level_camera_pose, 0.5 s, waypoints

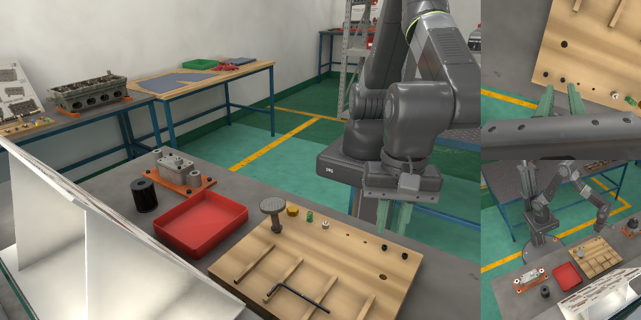R 245 386 442, 0 100 0, -96 0 28, 22. Base. Camera 465, -3 46 89, 100 7 0
R561597361500600500404500528022 B500500500

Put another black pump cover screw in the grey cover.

R561607361500600501404500527022
